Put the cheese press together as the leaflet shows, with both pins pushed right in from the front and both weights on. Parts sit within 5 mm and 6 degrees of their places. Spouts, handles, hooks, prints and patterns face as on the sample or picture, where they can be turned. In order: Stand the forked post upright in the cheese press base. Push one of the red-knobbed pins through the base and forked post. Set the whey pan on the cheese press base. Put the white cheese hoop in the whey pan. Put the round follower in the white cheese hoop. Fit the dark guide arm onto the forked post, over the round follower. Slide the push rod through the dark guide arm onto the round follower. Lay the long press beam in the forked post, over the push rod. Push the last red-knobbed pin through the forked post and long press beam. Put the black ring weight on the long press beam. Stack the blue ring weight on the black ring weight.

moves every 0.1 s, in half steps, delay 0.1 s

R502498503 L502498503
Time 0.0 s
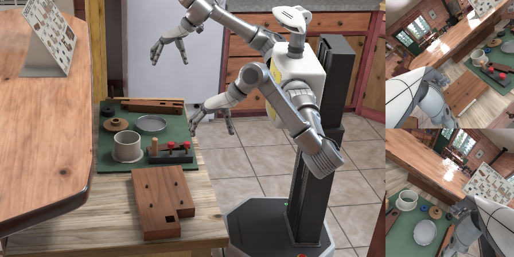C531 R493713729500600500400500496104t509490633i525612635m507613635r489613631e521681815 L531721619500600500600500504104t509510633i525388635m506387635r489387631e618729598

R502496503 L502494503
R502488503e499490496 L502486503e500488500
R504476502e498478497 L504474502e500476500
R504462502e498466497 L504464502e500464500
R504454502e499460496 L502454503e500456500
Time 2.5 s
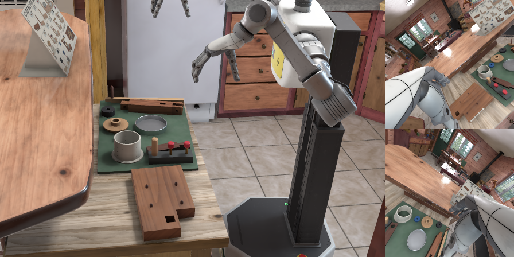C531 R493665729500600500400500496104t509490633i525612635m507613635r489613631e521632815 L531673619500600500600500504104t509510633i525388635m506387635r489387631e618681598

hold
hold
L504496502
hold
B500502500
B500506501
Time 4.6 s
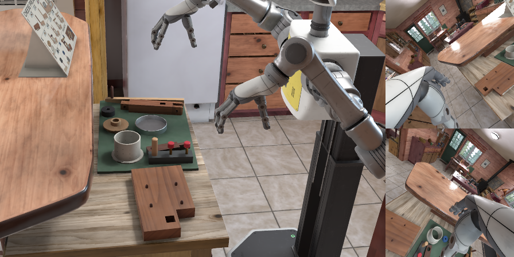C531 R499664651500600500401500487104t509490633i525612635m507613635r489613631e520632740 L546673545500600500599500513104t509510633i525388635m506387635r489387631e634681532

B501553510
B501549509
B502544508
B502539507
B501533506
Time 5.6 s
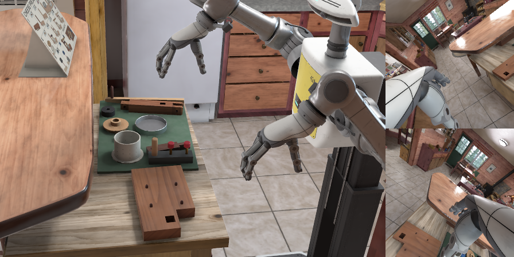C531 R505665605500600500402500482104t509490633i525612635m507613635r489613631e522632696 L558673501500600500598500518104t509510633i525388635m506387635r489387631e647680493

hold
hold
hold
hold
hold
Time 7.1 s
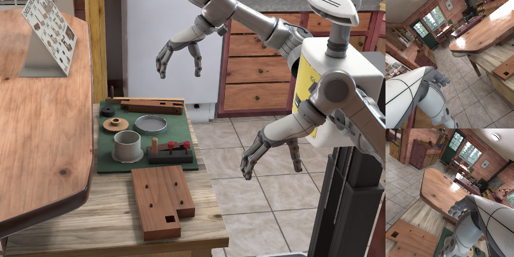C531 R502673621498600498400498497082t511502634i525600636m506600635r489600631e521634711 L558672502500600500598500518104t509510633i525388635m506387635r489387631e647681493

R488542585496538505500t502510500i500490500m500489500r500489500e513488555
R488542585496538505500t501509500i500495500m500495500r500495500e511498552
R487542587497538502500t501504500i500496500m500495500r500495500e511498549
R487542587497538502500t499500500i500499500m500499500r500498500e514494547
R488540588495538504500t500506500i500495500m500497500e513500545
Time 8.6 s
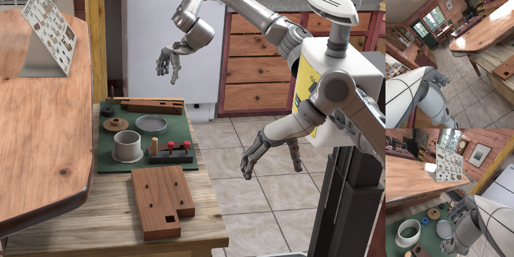C531 R491707685483598494445495583056t513515634i525587636m506587635r489588631e531639748 L558672501500600500598500518104t509510633i525388635m506387635r489387631e647681493

R487546584495538504500
R489546583495538504500
R489546583496538505500
R487546584496538505500
R486550585496538505500
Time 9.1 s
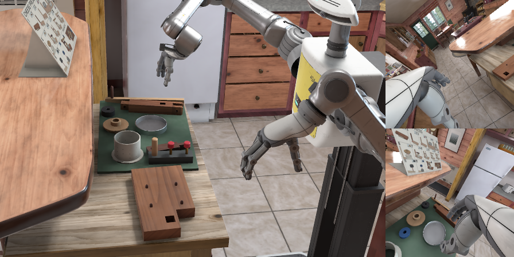C531 R486721709477597498480498598056t513515634i525587636m506587635r489588631e535649760 L558672501500600500598500518104t509510633i525388635m506387635r489387631e647681493

R487552587495534504500e516522528
R486556589497524502500
R486558592498514501500
R484560593
R484562593501502502500
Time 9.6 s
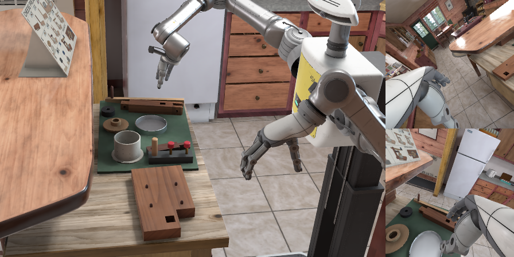C531 R482734729475597500502500600056t513515634i525587636m506587635r489588631e540654768 L558672501500600500598500518104t509510633i525388635m506387635r489387631e647681493

R483564589
R486566585
R485570578
R485572571
R488566551
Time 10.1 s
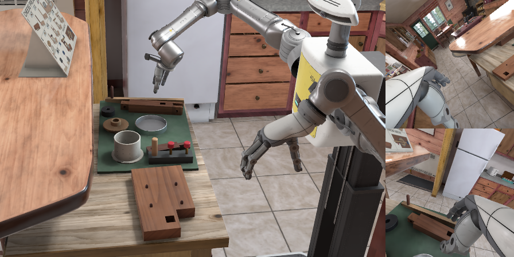C531 R478752752475597501504500600056t513515634i525587636m506587635r489588631e546662775 L558672502500600500598500518104t509510633i525388635m506387635r489387631e647681493

R492556533
R496542518
R499528508
R500512500
hold
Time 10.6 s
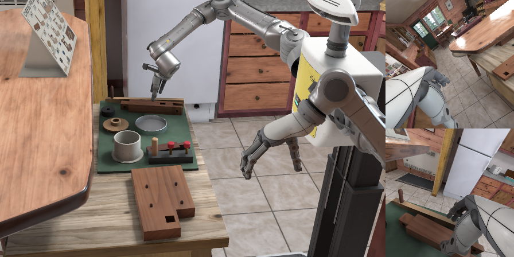C531 R475766761474597501503500600056t513515634i525587636m506587635r489588631e544668776 L558672502500600500598500518104t509510633i525388635m506387635r489387631e647681493

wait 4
R503498500
hold
hold
hold
R501506502
R500512503
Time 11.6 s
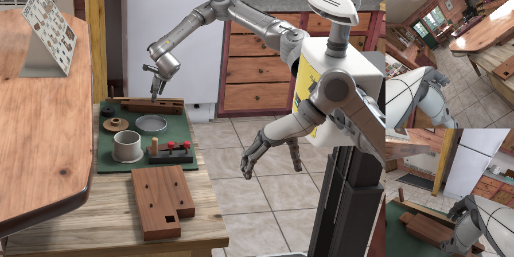C531 R475766760474597501503500600056t513515634i525587636m506587635r489588631e544668775 L558672502500600500598500518104t509510633i525388635m506387635r489387631e647681493

R498518501
R498520501
R498522501
R498522501
R500522500
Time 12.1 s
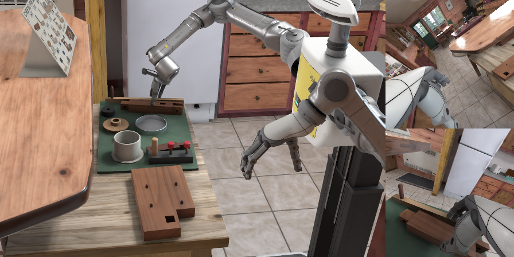C531 R474771761474597501503500600056t513515634i525587636m506587635r489588631e542671774 L558672502500600500598500518104t509510633i525388635m506387635r489387631e647681493

R500520500
R500520500
R500520500
R500518500
R501512502
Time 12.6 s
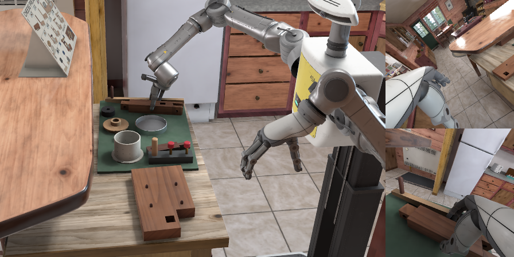C531 R474777760474597501503500600055t513515634i525587636m506587635r489588631e540674773 L558672502500600500598500518104t509510633i525388635m506387635r489387631e647681493

hold
R501510504
hold
hold
Rt500502500i500498500m499499501r500498500
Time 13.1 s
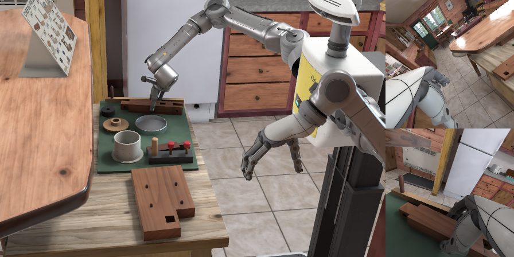C531 R474777760474597503504498600055t513515634i525587636m507586635r489588631e539675772 L558673501500600500598500518104t509510633i525388635m506387635r489387631e647681493

Rt501505500i500495500m499496501r500495500
Rt501508500i500491500m500493501r500492500
Rt502510500i500489500m500490501r500490500
Rt500499500i500494500m500488500r500493500
Rt500506499i500496499m499501500r500499500
R498510501t502521495i499491497m499502499r500497499
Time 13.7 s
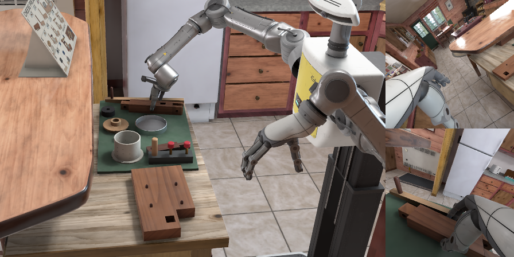C531 R474777761474597503504498600044t513518635i525579636m507579636r489579632e539675772 L558672501500600500598500518104t509510633i525388635m506387635r489387631e647681493

Rt504536490i499486496m499501499r500496499
R501506504t504536490i498482496m500496499
R501496504t503535490i498479495m500493499
R501482504t503534490
R500456497t503534490
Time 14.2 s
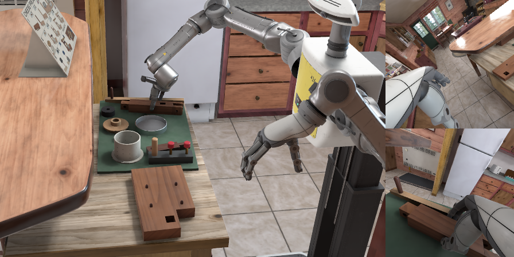C531 R474777760475597503504498600042t514522634i525580636m507581634r489580632e539675772 L558672501500600500598500518104t509510633i525388635m506387635r489387631e647681493

R505428486494500499500t503534489
R510414460494504495500t503534489
R511414437491508492500t503534489
R509424421487512485500t503534490
R509432414483516480500t503534490
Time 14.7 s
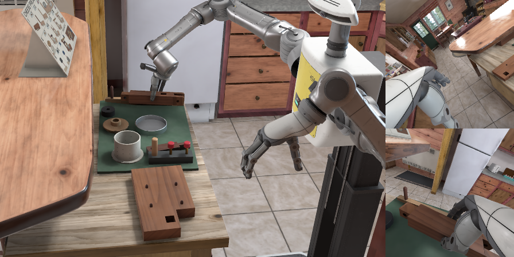C531 R475759751479598498507504600042t514522634i525580636m507580635r489580632e541666773 L558672502500600500598500518104t509510633i525388635m506387635r489387631e647681493

R510438408481518477500t503534489
R510442406479518475500t503534489e461488457
R513446403479516475500t502534489e462488456
R515448402479516475500t502534489
R514452401479518475500t502534489
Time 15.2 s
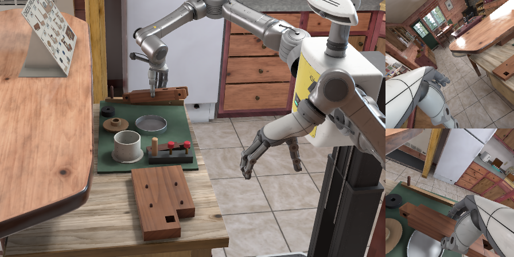C531 R478746729496599485523516596042t514522634i525580636m507580635r489580632e535663765 L558672502500600500598500518104t509510633i525388635m506387635r489387631e647681493

R513456399479518475500t502534490
R513460399479518475500t502534490
R513462399481518477500t502534490
R514466398479518478500t502534489
R517470398478518477500t502534489e467506445
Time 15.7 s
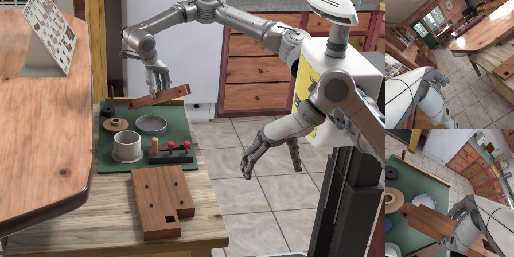C531 R482735702512594467543525587042t514522634i525580636m507580635r489580632e525665753 L558672502500600500598500518104t509510633i525388635m506387635r489387631e647681493

R517472398479518475500t502534489r500493498e469500441
R514474398479518475500t502534490e469512441
R514478398478518477500t502534490e471524444
R516482397478518477500t502534489r500494499
R517484395478518477500t502534489
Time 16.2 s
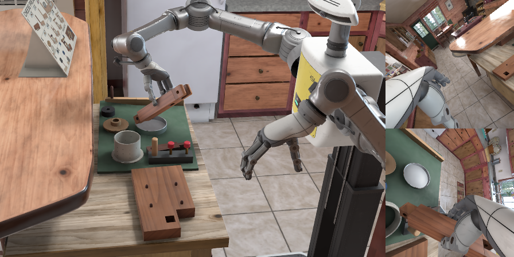C531 R486728674524582448562528573042t514522634i525580636m507580635r489580631e518667739 L558672501500600500598500518104t509510633i525388635m506387635r489387631e647681493

R517486395478518477500t502534489
R519490397479518475500t501534490
R517492395481518477500t501534490
R517498395478518477500t501534490
R519500394478518477500t501534490
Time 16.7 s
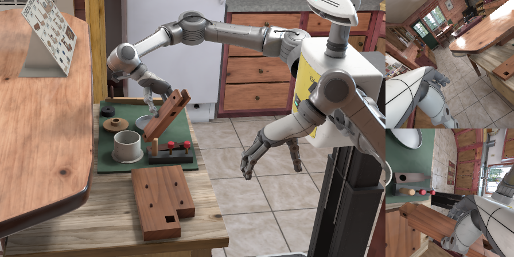C531 R490724645530566431578524558042t514522634i525580636m507580635r489580632e513677726 L558672501500600500598500518104t509510633i525388635m506387635r489387631e647681493

R519504394478518477500t501534490
R519506394481518477500t501534490e495550439
R520510396481518477500t501534490e498550440
R519512394479518478500t501534490e504564438
R520520396478520477500t501534490
